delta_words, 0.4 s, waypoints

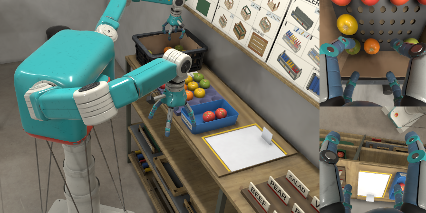R 71 726 970, 0 100 0, 23 0 97, 126, tips 0 -73 123, 72 0 123, 0 72 123, -72 0 123. L 108 837 1910, -5 99 14, -38 11 -92, 79, tips 0 46 123, 46 0 123, 0 -46 123, -46 0 123. Base. Camera 1011, 2 57 82, 100 -4 0

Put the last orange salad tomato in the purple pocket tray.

R right 1m500500500 L left 11 down 58 away 40 tipaway 0 open 1t500500500i500500500m500500500r500500500
